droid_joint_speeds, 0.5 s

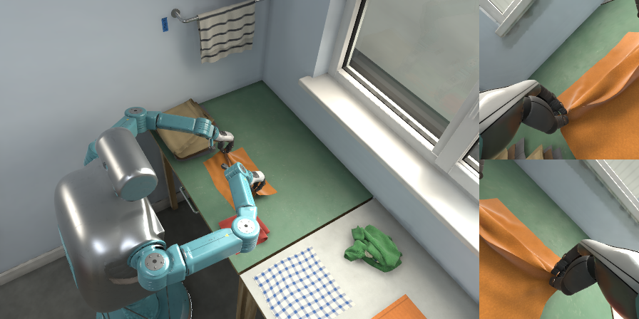R joints 92 8 -95 78 46 -72 79, 609 12 852, 0 0 -100, 100 0 0, 1, tips 15 37 123, 21 52 125, 4 53 124. L joints 73 48 -67 97 44 -68 50, 609 254 852, 0 0 -100, -100 0 0, 0, tips 16 -40 123, 21 -54 125, 4 -54 124. Torso joints 238. Base. Camera 35 -736 2218, 34 52 -78, 86 -52 3

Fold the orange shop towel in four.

[0.02, 0.01, 0.02, 0.02, 0.02, -0.02, -0.01, 1.00, 0.000, 0.000, 0.000, 0.000, 0.000, 0.000, 0.000, 0.000, 0.000, 0.02, 0.01, 0.01, 0.02, 0.02, -0.03, -0.01, 1.00, 0.000, 0.000, 0.000, 0.000, 0.000, 0.000, 0.000, 0.000, 0.000, 0.000, 0.000, 0.000, 0.000]
